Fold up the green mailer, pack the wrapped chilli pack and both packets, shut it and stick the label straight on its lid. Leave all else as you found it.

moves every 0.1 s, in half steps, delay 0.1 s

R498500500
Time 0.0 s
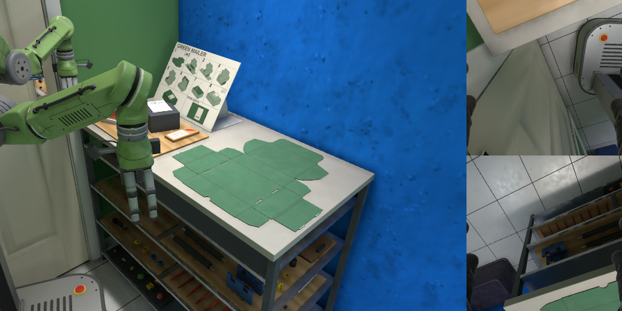C529 R456622411500600500461500592126t518426647i518574647m482574647r482426647e383584414 L352633577500600500539500408126t518574647i518426647m482426647r482574647e344583502

hold
Re504512499 Le500498500
hold
L498498498
R500498498
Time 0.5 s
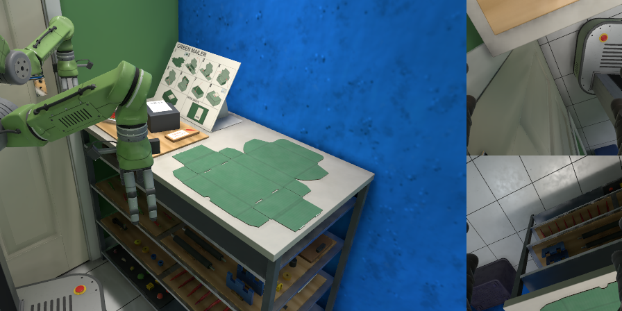C529 R455622411500600500461500592126t518426647i518574647m482574647r482426647e383586414 L353633577500600500539500408126t518574647i518426647m482426647r482574647e344583502

hold
hold
hold
B500498501
B499493504
B498486509
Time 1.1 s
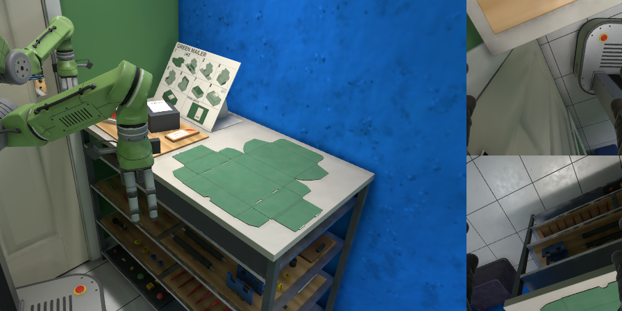C529 R456622411500600500461500592126t518426647i518574647m482574647r482426647e383586414 L352633577500600500539500408126t518574647i518426647m482426647r482574647e344582502

B498479514
B497471519
B497464523
B496458528
B496452531
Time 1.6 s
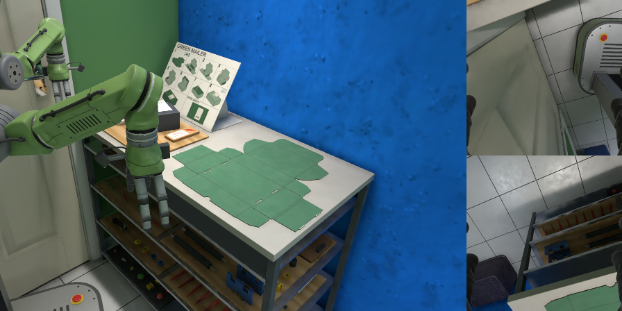C529 R463622405500600500455500589126t518426647i518574647m482574647r482426647e390586404 L349633563500600500545500411126t518574647i518426647m482426647r482574647e345582489

B495447534
B495443537
B495439540
B495436542
B495434543
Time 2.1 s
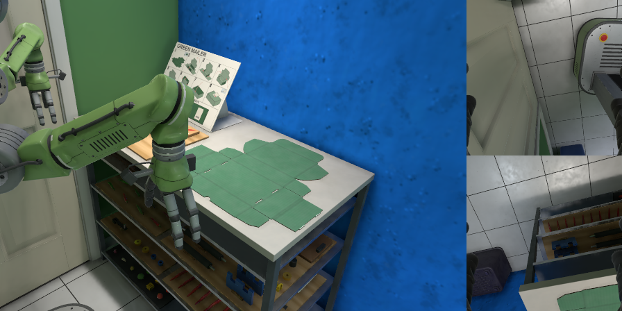C529 R478622393500600500443500582126t518426647i518574647m482574647r482426647e405586383 L343633534500600500557500418126t518574647i518426647m482426647r482574647e350582462

B495433543
B495433543
B495434543
B495435543
B495437541
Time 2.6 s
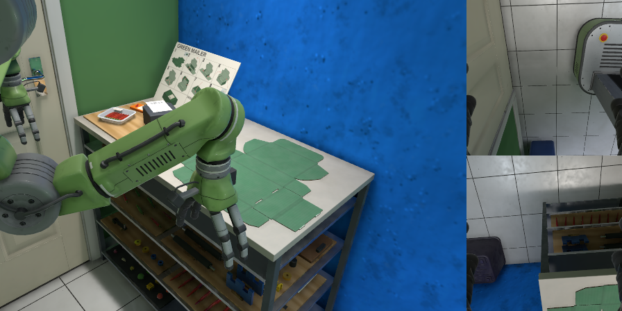C529 R499622381500600500430500572126t518426647i518574647m482574647r482426647e428586360 L343633499500600500569500428126t518574647i518426647m482426647r482574647e361582429

B495440539
B495444536
B496449533
B496455530
B497460526
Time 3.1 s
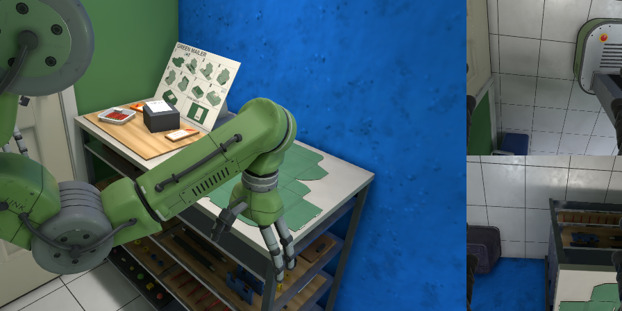C529 R518622374500600500421500562126t518426647i518574647m482574647r482426647e451586344 L348632470500600500579500438126t518574647i518426647m482426647r482574647e375582402

B497467522
B497474517
B498481512
B499488507
hold
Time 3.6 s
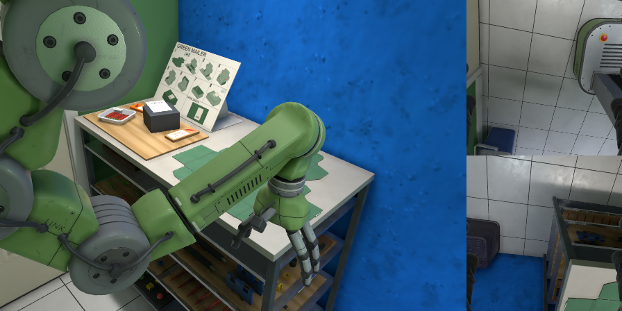C529 R528622372500600500417500556126t518426647i518574647m482574647r482426647e465586336 L351632456500600500583500444126t518574647i518426647m482426647r482574647e384582389

hold
R500500500497500497500 L495502505500504500500t500499500i500501500m500501500r500499500
R521510486486496489500t500506500i500494500m500494500r500506500 L491506525502520498500t500494500i500506500m500506500r500494500
R547520473473492476500t500512500i500489500m500489500r500511500e505506503 L488508545505538495500t500488500i500512500m500512500r500488500
R572520471463490463500t500511500i500489500m500489500r500511500e507516506 L492508564509554496500t500489500i500511500m500511500r500488500e486506528
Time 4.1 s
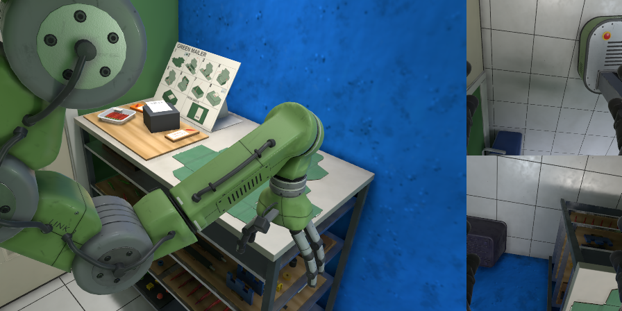C529 R531624370506600493416509554124t518430647i518570647m482570647r482430647e466586336 L350634460501600501577500436123t518570647i518430647m482430647r482570647e384583390

R589512479461486453500t500509499i500489499m500489499r500510499 L500506574511562496500t500491500i500511500m500511500r500489500
R598502493465480445500t500506500i500489500m500489500r500511500 L520502578511566498500t500494500i500511500m500511500r500489500
R598490509470474442500t500505500i500489500m500489500r500511500 L541498575513568499500t500495500i500511500m500511500r500489500
R596480527474470441500t500505500i500488500m500488500r500512500 L567496560514564501500t500495500i500511500m500511500r500489500
R591474541480464442500t500507500i500489500m500489500r500511500 L588490546514558503500t500493500i500511500m500511500r500489500
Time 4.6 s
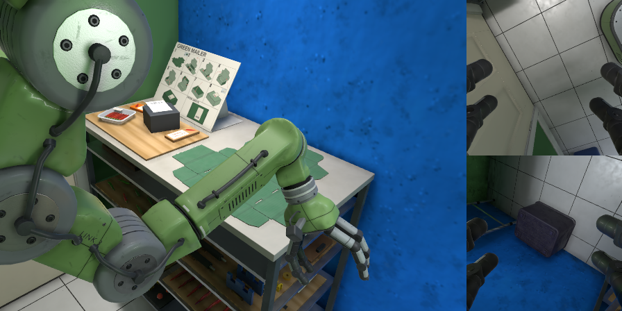C529 R557624368551580469425559530092t518444647i518552647m482552647r482448647e469593339 L356635479506600508528506404092t518556647i518448647m482448647r482551647e379584402

R585470551483460445500t500508500i500489500m500489500r500511500 L606490529513554507500t500492500i500511500m500511500r500489500
R577466562487456446500t500509500i500488500m500488500r500512500 L617490517513550507500t500492500i500512500m500512500r500488500
R564464573488452450500t500509500i500488500m500488500r500512500 L621492506511546506500t500491500i500505500m500505500r500495500
R551466583488450452500t500509500i500495500m500495500r500505500 L623494500509546504500t500491500i500505500m500505500r500495500
R538466588489446455500t500508500i500495500m500495500r500505500 L622496494509546504500t500491500i500504500m500504500r500497500
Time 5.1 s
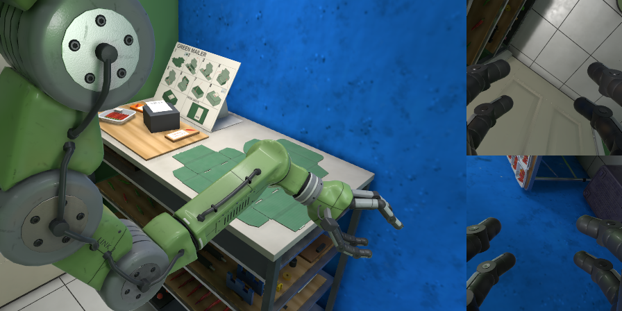C529 R579615385589543487456590495062t518457647i518534647m482534647r482465647e469598339 L385633486505599516480516403065t518543647i518462647m482462647r482537647e383586401

R523470591491444459500t500511500 L621498490509548504500t500499499i500504499m500504499r500496499
R510472592490442463500t500505499i500489498m500489498r500511498 L619498487511550505500t500491498i500517496m500517496r500483496
R498478594489442467500t500501500i500499500m500499500r500502500 L616498485511550505500t500496500i500501500m500501500r500499500
R486480591488440469500t500501500i500499500m500499500r500501500 L613496482512552503500t500491499i500509499m500509499r500491499
R478484589490440473500t500503501i500504501m500504501r500496501 L608496483514552503500t500500501i500492502m500493502r500508502
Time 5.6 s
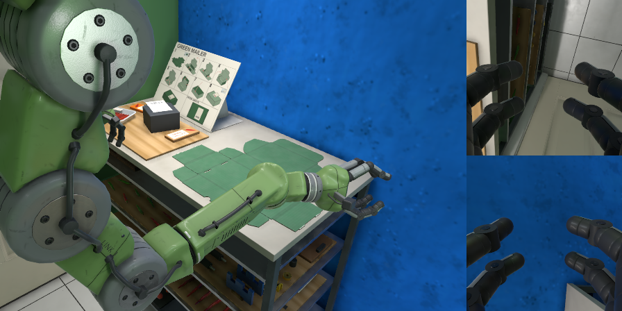C529 R583607411594512531496596473047t518466646i518528646m482528646r482472646e468601339 L418632484508597522438522424045t518533646i518472646m482472646r482528646e386588400

R472488574491448477500t500503500r500498500 L589496485512546503500i500494501m500494501r500506501e514528509
R469490557494456482500t500502500 L570496489510538502500t500503501
R469490548493462486500 L559496491510534502500
R462486551493458486500e519410514 L566494488512540503500e506504501
R447488562491448484500e510446508 L579492487516550503500e517506506
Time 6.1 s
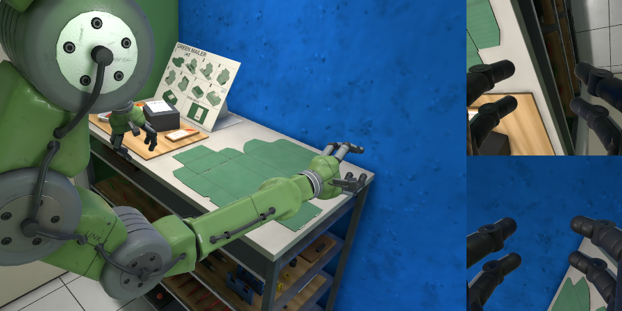C529 R576604430575501566525592469046t518469647i518531647m482531647r482469646e470593340 L440631481514595528414525456051t518534647i518466647m482466647r482534647e390592401

R434496567485440486500 L591490487520556504500
R429502562482438488500 L595492488521558507500
R425498553479438491500 L596488490523560505500
R423502542475438492500 L594488492525560506500
R424502528471440494500 L593488494525558508500
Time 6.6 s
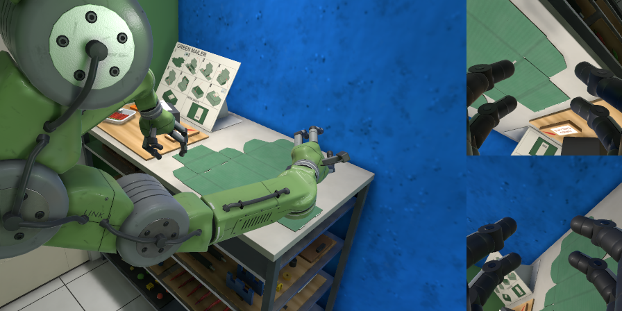C529 R557603447532507595550583477046t518469647i518531647m482531647r482469646e476581343 L465629479525590535403522511051t518534647i518466647m482466647r482534647e396593404

R429506515466444495500 L597490497527556508500
R438510501458448495500 L604498500527552508500
R452512485454454496500e532476521 L610508504525546508500e528494512
R467512474452462496500 L605518505521538507500
R483510468454472494500e527488518 L593526506517530508500e534488514
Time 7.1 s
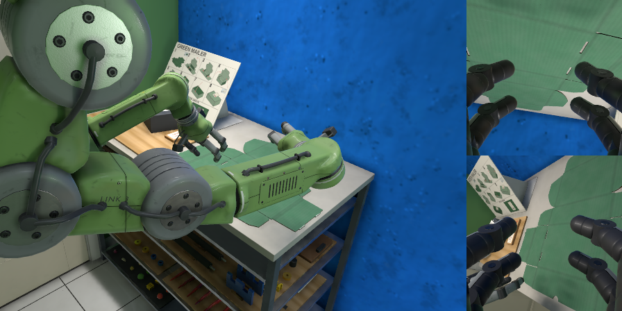C529 R540607449489540591565572476046t518469647i518531647m482531647r482469646e483573348 L493629479536584541419506558051t518534647i518466647m482466647r482534647e407592409

R494506462457480493500 L566520506511518505500
R503506460459484491500 L528510502
R503500468469490493500
R500498482484496497500 L492500498500500498500
L494498501
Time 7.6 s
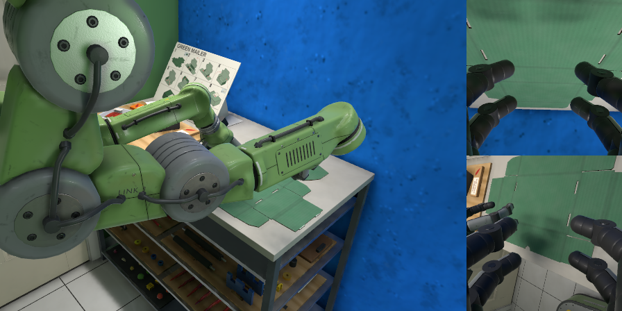C529 R540609440481568571573558464046t518469647i518531647m482531647r482469646e488568351 L505633480538582542426499567051t518534647i518466647m482466647r482534647e417589412

hold
hold
hold
hold
R496498499
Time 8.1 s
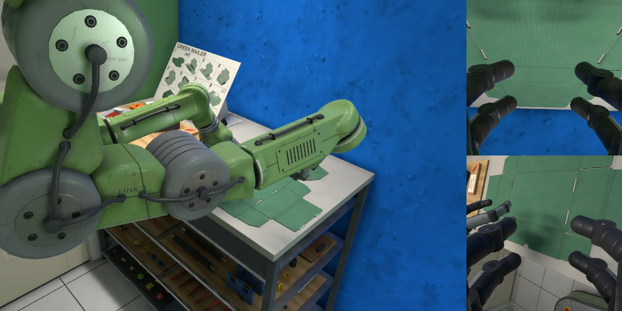C529 R540609440481568570573558464046t518469647i518531647m482531647r482469646e488568351 L505633480538582543426500567051t518534647i518466647m482466647r482534647e416589412

R494496499 L496496499
hold
L496498499
hold
R498500500 L498500500
R498510500 L498510498
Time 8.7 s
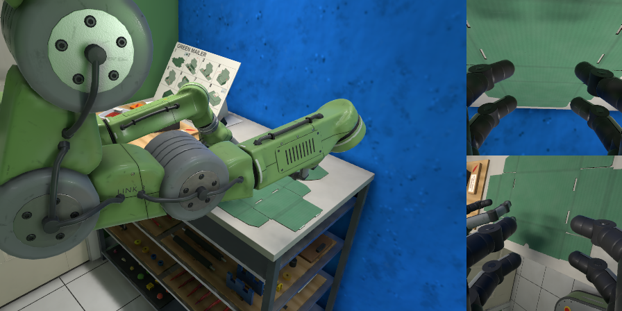C529 R539609440481568570573558464046t518469647i518531647m482531647r482469646e488568351 L505633480538582543426500567051t518534647i518466647m482466647r482534647e416589412

R498524500e503544503 L498524498e502532500
R498540500e503562503 L498540500e502552502
R498550500e502558502 L498548500e502554502
R498546500e502546500 L498546500e500546500
R497538497e502542500 L498538500e500542500
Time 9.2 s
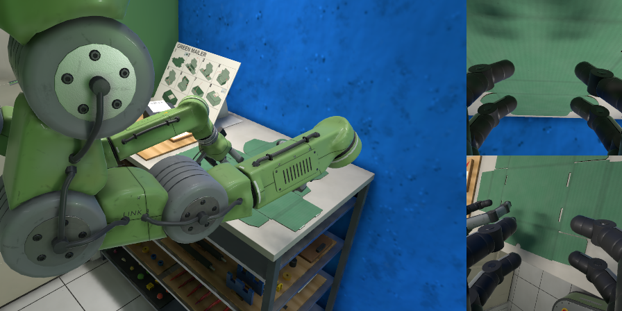C529 R540619440481568570573558464046t518469647i518531647m482531647r482469646e488578351 L505642480538582543426500567051t518534647i518466647m482466647r482534647e416598412

R497524497e502532500 L496524499e502532502
hold
hold
hold
hold
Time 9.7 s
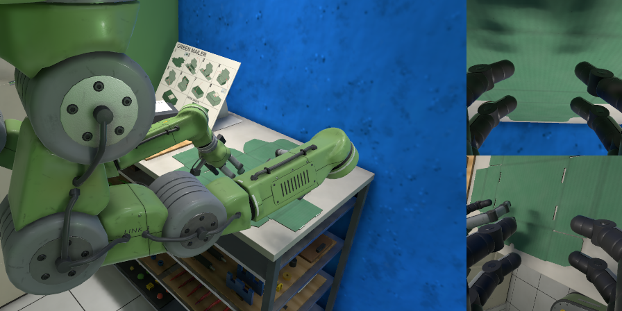C529 R539623439481568571573558464046t518469647i518531647m482531647r482469646e488584351 L505646480538582543426500567051t518534647i518466647m482466647r482534647e416604412

hold
L504522501500502498500
L505542503500504498500
L503540503
L500528502
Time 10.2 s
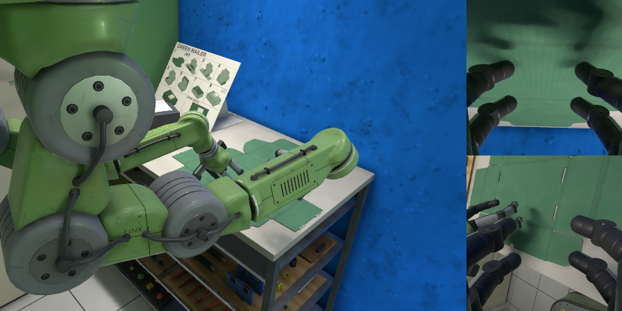C529 R539623439481568570573558464046t518469647i518531647m482531647r482469646e488584351 L506652481539582542427500568051t518534647i518466647m482466647r482534647e416605412

L500520500
L498516500
L497512497
hold
hold
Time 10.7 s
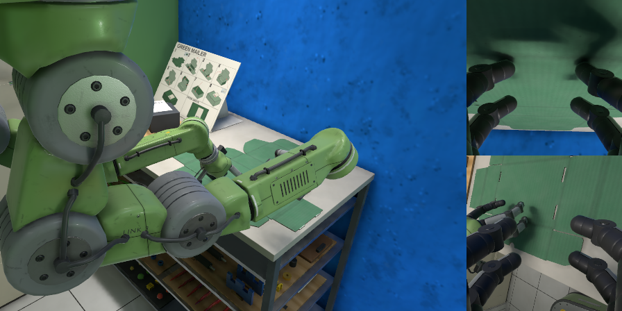C529 R539623439481568571573558464046t518469647i518531647m482531647r482469646e488584351 L506655481540581542427500568051t518534647i518467646m482466647r482534647e417605412

R501502504 L493510494
R501504506 L488510489
R501506506 L485510486
R499506504 L481510484i500498501
R499506504 L476510478
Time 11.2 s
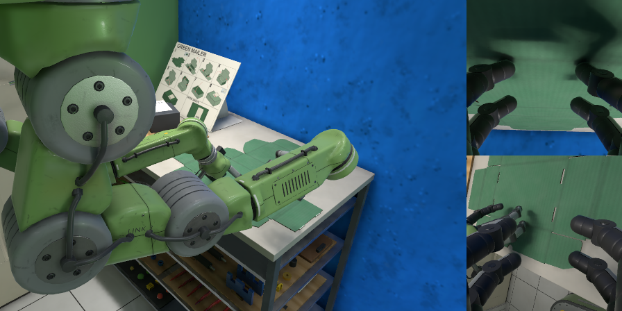C529 R540625441480568570573558464046t518469647i518531647m482531647r482469646e489585352 L505655479540581542427500568051t518534647i518467646m482466647r482534647e415606411

R499506504 L473508474
R501506504 L464508459
R501506504 L457508445i500499500
R501504506 L452508438
R499504506 L453508436
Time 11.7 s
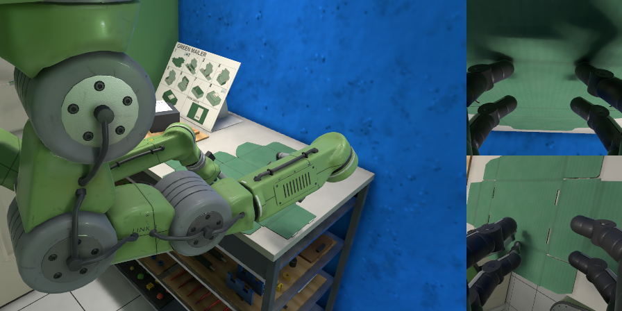C529 R541627442480568570573558464046t518469647i518531647m482531647r482469646e490585353 L498655470540581542427501568052t518534647i518466647m482466647r482534647e407610405

R499506504 L452510440t501500499
R501506504500502500500 L453510445502502500500
R501506506 L454512449505500497500
R501506506 L455514453507500495500
R501508504 L458520460507500495500t500500501i500500501
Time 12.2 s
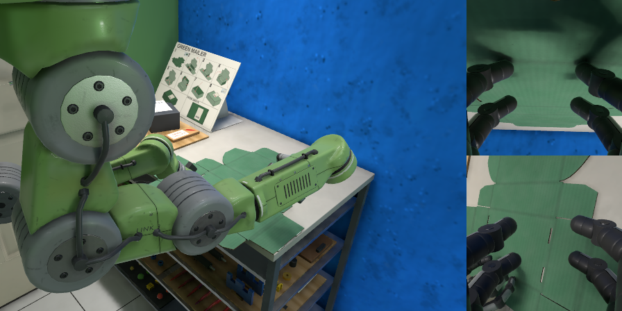C529 R541628444481568571573558463046t518469647i518531647m482531647r482469646e491586354 L487655456542579544427501568052t519534646i518465646m482466647r482534647e393613395

R501506504 L463522463507500495500
R501506506 L468522468505500495500
R501506506498502498500 L473520474505502495500i500501500
R501506504 L480524479507500495500
R501504504 L487522487508500493500
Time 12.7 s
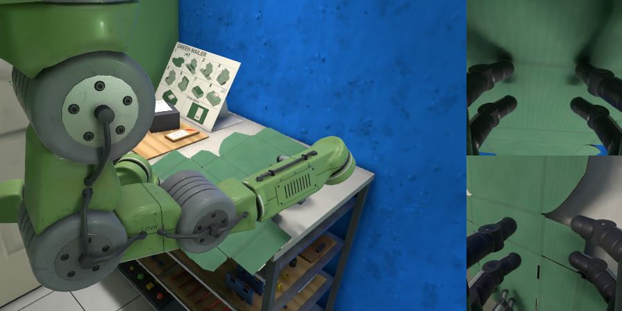C529 R542631445482569570573557463046t518469647i518531647m482531647r482469646e492586355 L479661448546574549427500569052t519534647i518466647m482466647r482534647e379614389

L492516492
Li500500499
R498500498
hold
hold
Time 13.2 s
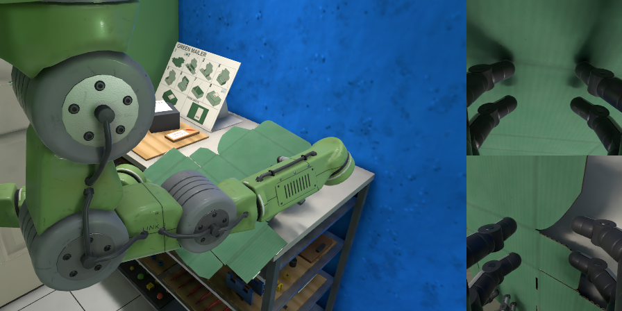C529 R542632446482569570573557462046t518469647i518531647m482531647r482469646e492586356 L478663446548572550427500569051t519534647i518466646m482466647r482534647e375614388

hold
R498496500
hold
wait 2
R508520492512500511500
R517540487524500522500
